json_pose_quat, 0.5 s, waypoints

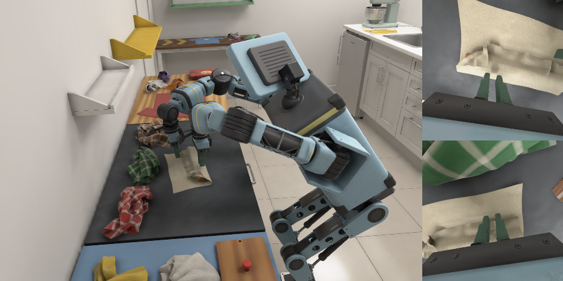R 612 -152 836, -11 -2 -99, 19 -98 0, 14. L 507 -30 859, 1 0 -100, 19 -98 0, 14. Base. Camera 517 1195 1600, -4 -88 -46, -100 7 -4
{"right": {"position": [0.612, -0.152, 0.836], "rotation": [0.005, 0.994, 0.094, -0.054], "gripper": 0.014}, "left": {"position": [0.507, -0.030, 0.859], "rotation": [0.001, 0.995, 0.095, 0.005], "gripper": 0.014}, "base": [0.000, 0.000, 0.000]}

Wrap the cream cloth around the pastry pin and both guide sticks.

{"left": {"position": [0.576, 0.069, 0.823], "rotation": [0.005, 0.996, 0.091, -0.002]}}
